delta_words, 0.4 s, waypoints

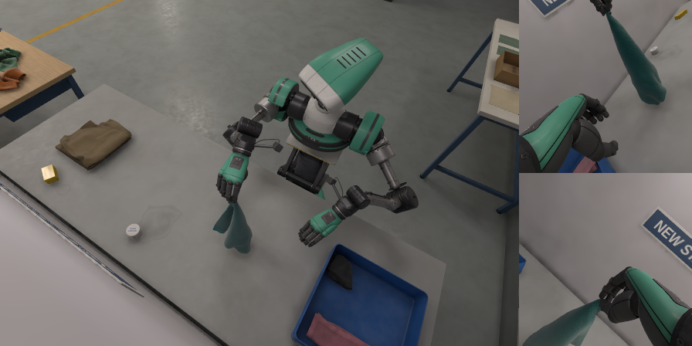R -42 737 415, -12 94 -33, -31 -35 -89, 0, tips 14 44 122, 20 58 126, 5 54 123, -12 51 122, -27 54 110. L 224 909 367, -22 97 -13, 84 26 48, 47, tips 15 -16 124, 21 -77 126, 4 -78 125, -13 -79 122, -27 -81 109. Base. Camera 1161, 4 82 57, 100 -5 0

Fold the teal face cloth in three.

R right 30 up 29 away 12 tipnear 1 cw 3t502508496i499491497m500500500r500500500l500501500 L right 0 open 1t500500500m500499500r500499500l500500500 B500500500
